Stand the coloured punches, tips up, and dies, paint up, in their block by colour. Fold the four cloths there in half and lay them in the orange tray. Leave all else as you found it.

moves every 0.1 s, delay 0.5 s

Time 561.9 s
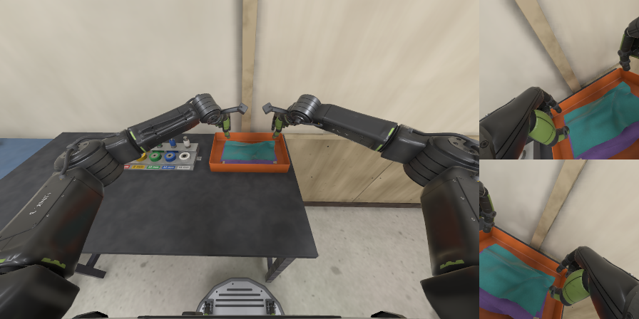C546 R537603382485598515502485599017t515525624i515569626m506543574r490541566l479539560e598560296 L486603383515598514497515401017t515476624i515431626m506456574r490460566l479461560e419569303 E500546

R507489478t500470500i500529499 L488490478t500532499i500467498
R508488473t500475499i500523498 L486488473t500526499i500475498
R509487471t500483498i500515498 L485487471t500516498
R509487470e518492485 L485487471t500506499
R509488471e517492485 L485488471
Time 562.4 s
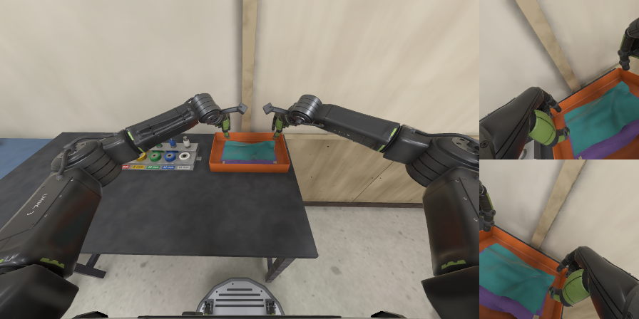C546 R538602378485598515502485599039t515510625i515585626m506544574r490541566l479539560e600559294 L484601379515598515497515401041t515491625i515414626m506456574r490460566l479461560e416568302 E500546

R509488472i500501500e516493484 L485488471500500500500e489497493
R509488471 L485489471e480495488
R509488470 L484489471
R509488471 L483488471
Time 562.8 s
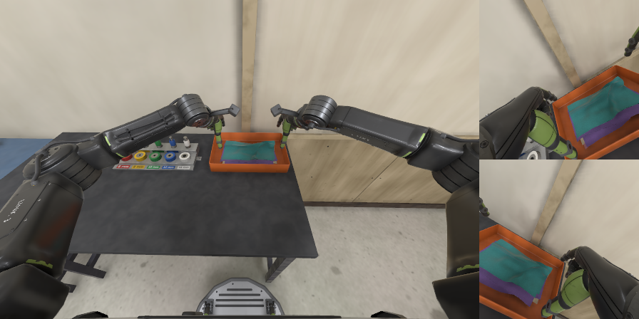C546 R541598368485598516503485599071t515489623i515605624m506544574r490541566l479539560e608557288 L479597369515598515498515401072t515512623i515395624m506456574r490460566l479461560e406568298 E500546

R509491471 L484490471499500500500
R509493471499500500500 L484493472
R509494470498500500500 L483494472498500500500
R510495469 L482496471
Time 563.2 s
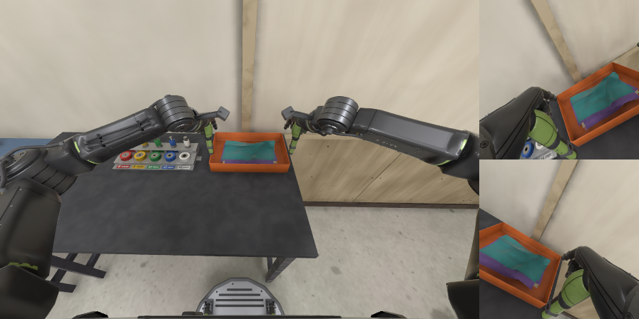C546 R545592355485598516503484599072t515488623i515605624m506544574r490541566l479539560e616554280 L473592356515598515498516401072t515512623i515395624m506456574r490460566l479461560e397565292 E500546

R509495469498500500500 L481497471498500500500
R509496469 L482496471
R509496470498499500500 L482496471498500501500e482493478
R509497470 L482497472498500501500e482491476
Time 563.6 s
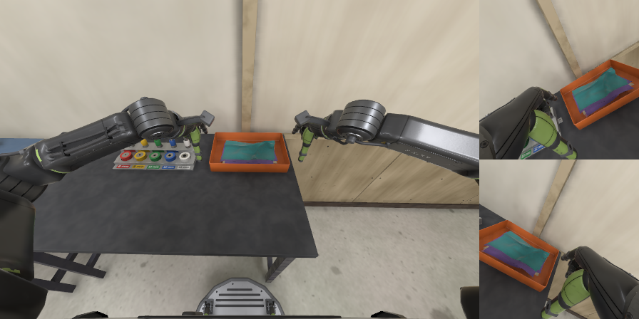C546 R549589343485598515503486599072t515488623i515605624m506544574r490541566l479539560e622553272 L466589344516598514498514401072t515512623i515395624m506456574r490460566l479461560e389564285 E500546

R509497471498500500500 L482497473
R507497476 L486498478498500500500
R504498483 L490498484
R502499491499500499500 L495499492
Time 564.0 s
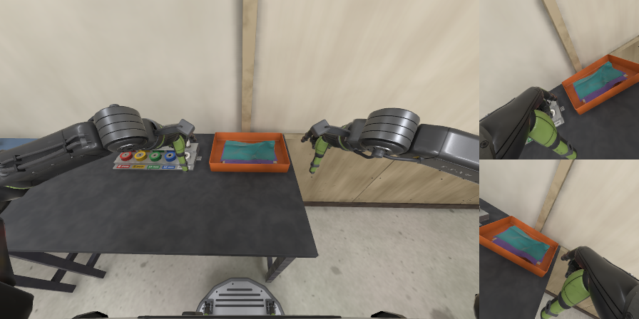C546 R554588330485598513502488599072t515488623i515605624m506544574r490541566l479539560e627553262 L458588332515598512498512401072t515512623i515395624m506456574r490460566l479461560e381562276 E500546

hold
R500499500
hold
hold
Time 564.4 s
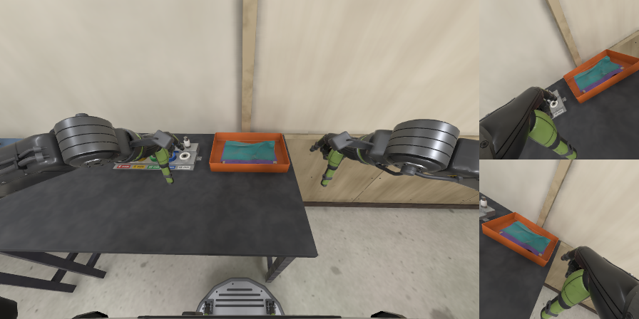C546 R557587321485598511502489599072t515488623i515605624m506544574r490541566l479539560e630554254 L452587323515598510498510401072t515512623i515395624m506456574r490460566l479461560e375560267 E500546

hold
hold
L499499499
hold
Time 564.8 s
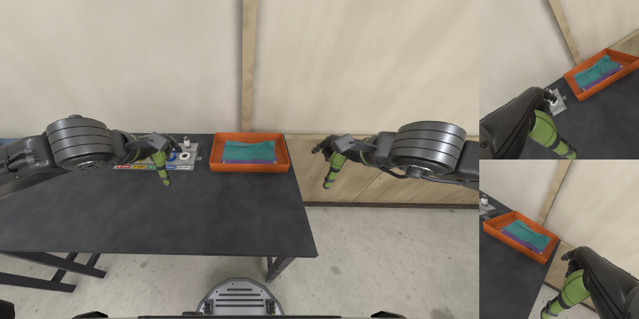C546 R557587320486598510502490599072t515488623i515605624m506544574r490541566l479539560e630553254 L452588322515598509498510401072t515512623i515395624m506456574r490460566l479461560e375560266 E500546

hold
hold
hold
hold
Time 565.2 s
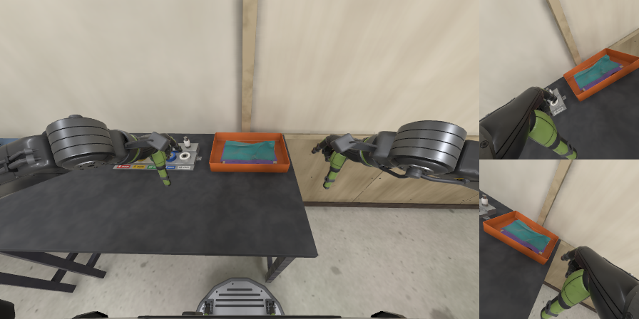C546 R557587320486598510502490599072t515488623i515605624m506544574r490541566l479539560e630553254 L452587322515598510498510401072t515512623i515395624m506456574r490460566l479461560e374560266 E500546

hold
hold
hold
hold
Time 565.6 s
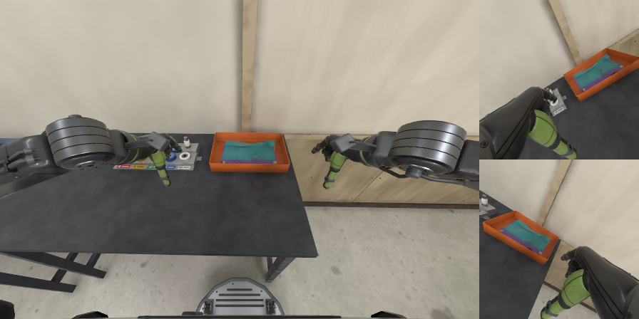C546 R557587320486598510502490599072t515488623i515605624m506544574r490541566l479539560e630553254 L452587322515598510498510401072t515512623i515395624m506456574r490460566l479461560e374560266 E500546

done
